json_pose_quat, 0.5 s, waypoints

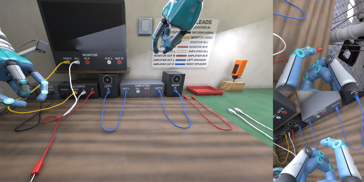R 485 -78 1083, 60 26 -76, -69 -31 -65, 0, tips 0 18 96, 15 0 123, 0 -16 68, -15 0 123. L 368 256 965, -25 -56 -79, -33 -72 62, 0, tips 0 -18 96, 16 0 123, 0 16 68, -15 0 123. Base. Head 0 20. Camera 170 0 1060, 94 0 -35, 0 -100 0
{"right": {"position": [0.485, -0.078, 1.083], "rotation": [0.291, -0.785, 0.512, -0.191], "gripper": 0.000, "thumb": [0.000, 0.018, 0.096], "index": [0.015, 0.000, 0.123], "middle": [0.000, -0.016, 0.068], "ring": [-0.015, 0.000, 0.123]}, "left": {"position": [0.368, 0.256, 0.965], "rotation": [0.320, 0.924, -0.200, -0.068], "gripper": 0.000, "thumb": [0.000, -0.018, 0.096], "index": [0.016, 0.000, 0.123], "middle": [0.000, 0.016, 0.068], "ring": [-0.015, 0.000, 0.123]}, "base": [0.000, 0.000, 0.000], "head": [0.002, 0.352]}

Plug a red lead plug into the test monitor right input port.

{"right": {"thumb": [0.000, 0.024, 0.085], "middle": [0.000, -0.017, 0.078]}, "left": {"position": [0.333, 0.242, 0.897], "rotation": [0.280, 0.823, -0.469, -0.157], "thumb": [0.000, -0.023, 0.085], "middle": [0.000, 0.017, 0.077]}}
